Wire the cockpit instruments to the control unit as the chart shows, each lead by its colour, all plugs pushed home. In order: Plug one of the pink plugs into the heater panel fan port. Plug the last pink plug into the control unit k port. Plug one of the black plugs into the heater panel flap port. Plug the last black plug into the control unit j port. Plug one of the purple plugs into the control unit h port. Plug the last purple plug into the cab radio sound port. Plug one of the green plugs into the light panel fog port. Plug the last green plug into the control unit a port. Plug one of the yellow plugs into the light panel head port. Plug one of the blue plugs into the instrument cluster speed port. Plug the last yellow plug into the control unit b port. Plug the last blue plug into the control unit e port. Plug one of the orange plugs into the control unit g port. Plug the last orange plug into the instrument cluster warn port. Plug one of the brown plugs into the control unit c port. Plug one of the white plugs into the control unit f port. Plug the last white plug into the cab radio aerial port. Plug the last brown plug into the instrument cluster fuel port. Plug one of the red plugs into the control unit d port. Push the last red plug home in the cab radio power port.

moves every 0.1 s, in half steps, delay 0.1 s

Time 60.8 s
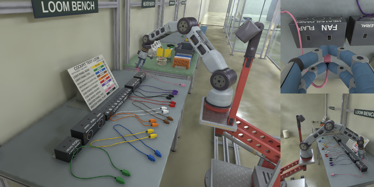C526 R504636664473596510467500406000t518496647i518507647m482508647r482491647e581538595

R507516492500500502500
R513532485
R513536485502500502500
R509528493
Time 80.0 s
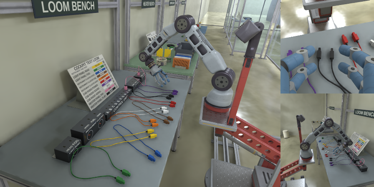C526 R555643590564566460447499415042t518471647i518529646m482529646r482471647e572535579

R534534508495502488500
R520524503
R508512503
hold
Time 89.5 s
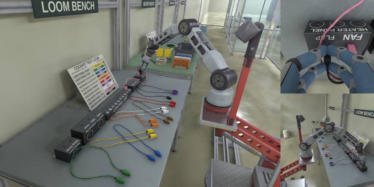C526 R510645674463592513468501405000t518495646i518506645m482509647r482491647e585541601

hold
hold
hold
R500508500
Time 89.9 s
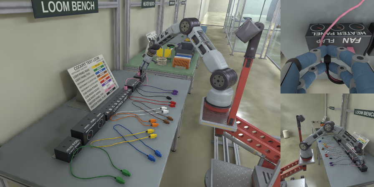C526 R512645673463592514467501405000t518495646i518506645m482509647r482492647e586539601

R496504502
R492502501
R492500501
R492488501
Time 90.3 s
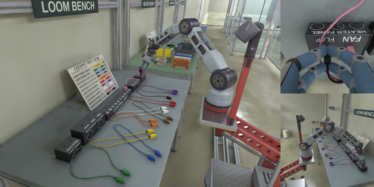C526 R511645674464592513468501405000t518495646i518506645m482509647r482491647e585540601

R492472503498500498500
R486458505495500490500
R482456507493500482500
R486470505495500484500
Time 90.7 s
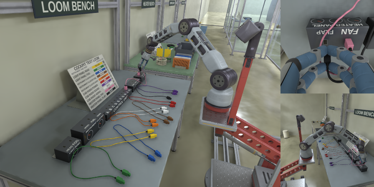C526 R509639674468594511468500405000t518495646i518506645m482509647r482491647e584541601

hold
hold
hold
R510516499
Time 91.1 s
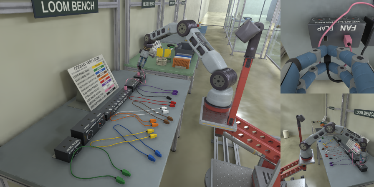C526 R508636675473596509468500405000t518495646i518506645m482509647r482491647e582543601

R518532497502502502500
R514536497
R504528498
R500520500
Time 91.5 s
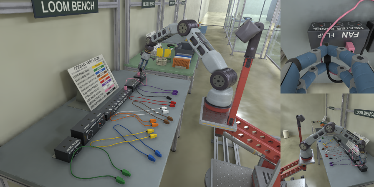C526 R510642674473596510467501406000t518495646i518506645m482509647r482491647e583542601

R500512500
hold
R502502502
R504500504
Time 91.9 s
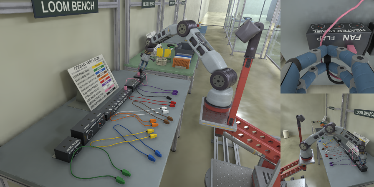C526 R510644674473596510467501406000t518495646i518506645m482509647r482491647e582543602

R508500507
R509500509
R511500509
R511500511
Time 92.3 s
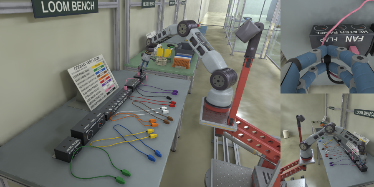C526 R512644676473596510467501406000t518495646i518506645m482509647r482491647e583544603

R511500509
hold
hold
R492500495
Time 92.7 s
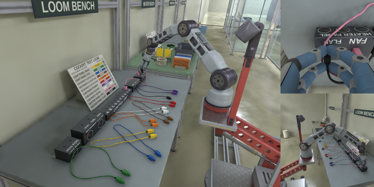C526 R513644677473596510467501406000t518495646i518506645m482509647r482491647e584544603

R487498489
R489500485
R497500488
R498502494
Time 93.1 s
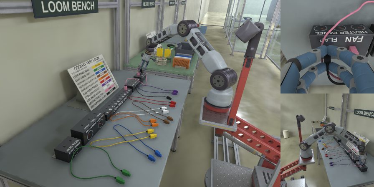C526 R512644675473596510467501406000t518495646i518506645m482509647r482491647e583543602

R496502500
R494504504
R492504503
R488504503
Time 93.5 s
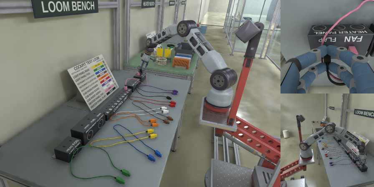C526 R511645675473596510467501406000t518495646i518506645m482509647r482491647e582544602

R484504505
R490506503
R500508500
R512506495
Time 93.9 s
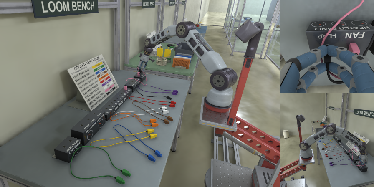C526 R508646676473596510467501406000t518495646i518506645m482509647r482491647e581546603

R520504493
R520502493
R516506495
R510506497
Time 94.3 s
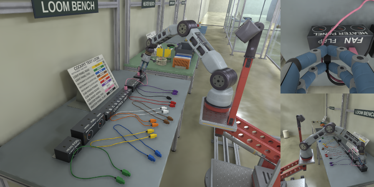C526 R512646674472595511467501406000t518495646i518506645m482509647r482491647e583543602

hold
hold
hold
R502510500
R502516500
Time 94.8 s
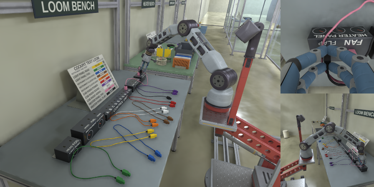C526 R512646674472595511467501406000t518495646i518506645m482509647r482491647e583543602

R504522500
R504526498
R502526498498500498500
R502522498
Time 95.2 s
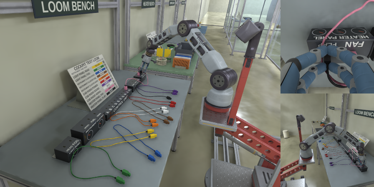C526 R512647674471595511467501406000t518495646i518506645m482509646r482491647e583543603

R502524500
hold
hold
R500508498
R500496500
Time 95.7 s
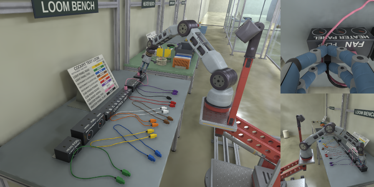C526 R512647674471595511467501406000t518495646i518506645m482509646r482492646e583543603

R500494500t500505497i500491495m500487494r500512494
R500492500t500497500i500501499m500497498r500502498
Rt500492501i500507501m500504500r500495500
Ri500508502m500505500r500495500
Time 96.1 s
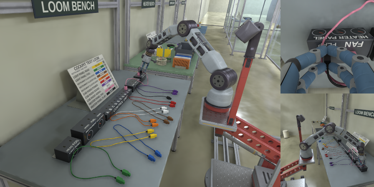C526 R512647674473596510467500406000t518493646i518506645m482509647r482491647e583543603

Rt500495501m500506500r500495500
Rm500503500r500497500
Rm500501500r500499500
Ri500501500
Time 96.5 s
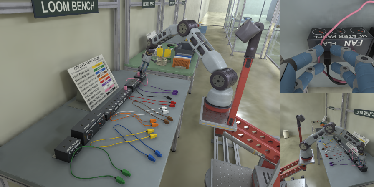C526 R512646674473596510467500406011t518486647i518514647m482514646r482486646e583543602

R502498500
R508484497
R519468491
R535444480495502492500
R552430465489504481500t500498500i500501500m500501500r500498500
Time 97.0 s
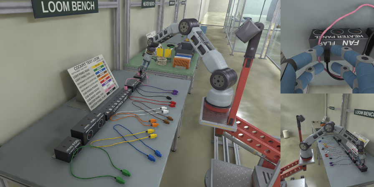C526 R516640672474596509466500406012t518486647i518514647m482514646r482486646e586538600

R562430448486504473500t500495500i500505500m500505500r500495500
R565444432484506467500t500492500i500508500m500508500r500492500
R562464420482508465500t500490500i500510500m500510500r500490500
R556480410482508463500t500490500i500511500m500511500r500489500
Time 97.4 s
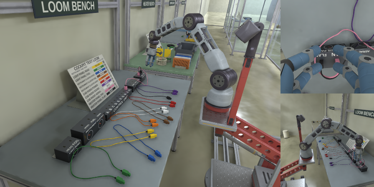C526 R528629661492600501463498407024t518480647i518520647m482520646r482480646e589532594

R550496405480506463500t500493500
R544506407480506463500
R538514406480508463500
R534520406480508463500
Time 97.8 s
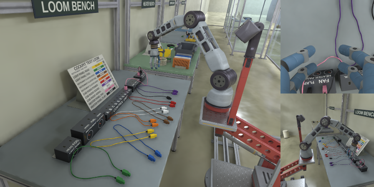C526 R539628642516598488457496410041t518471647i518529647m482529647r482471646e589528588

R532524406480508463500
R530530406481508461500
R528532406480508463500
R529536404480506463500
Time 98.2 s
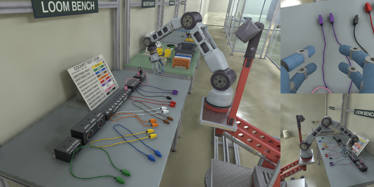C526 R546633622540588474451496413042t518471647i518529647m482529647r482471646e584529585

R529538402480506463500
R527542400482508465500
R527544402482508467500
R525546403484506469500
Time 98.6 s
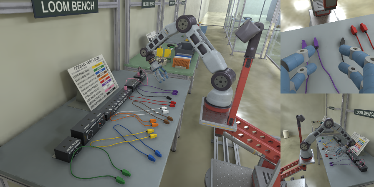C526 R552640601558572462446499416042t518471647i518529647m482529647r482471646e576534583

R520546417488506475500
R516538435491504483500
R509530457495502492500
R504520472
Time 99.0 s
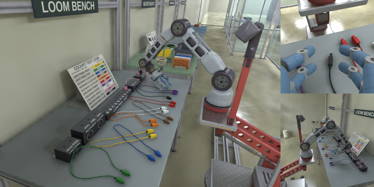C526 R557649585567558454444501417042t518471647i518529647m482529647r482471646e567540581

R501510488
hold
hold
hold
R502514504500506500500t500504500i500496500m500497500r500503500
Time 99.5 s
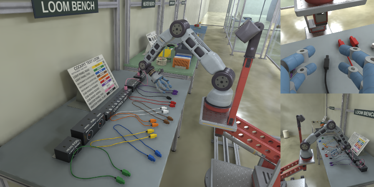C526 R557651583567558454443500418042t518471647i518529647m482529647r482471646e566541580

R502532506500510500500t500508500i500492500m500493500r500507500
R504550506498514500500t500510500i500489500m500490500r500510500
R504556502498516500500t500506500i500494500m500489500r500510500
R506548500t500505500i500494500m500495500r500505500
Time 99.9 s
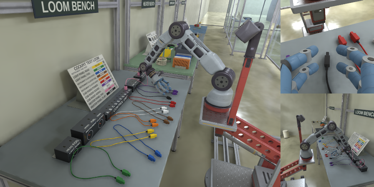C526 R557658583564557448437500422025t518480647i518521647m482522647r482478647e564547585

R504532498t500505500i500494500m500495500r500505500
R504514496t500506500i500494500m500495500r500505500
R504504496t500506500i500494500m500495500
R504500496t500506500i500494500m500495500r500505500
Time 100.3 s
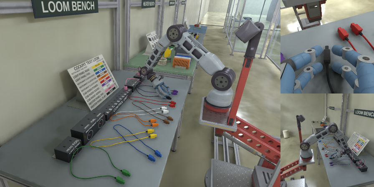C526 R558664583562557446435500424014t518485647i518515647m482516647r482484647e563549587

Rt500506500i500494500m500495500r500505500
Rt500506500i500494500m500495500r500505500
Rt500505500i500494500m500495500r500505500
Rm500494500r500505500
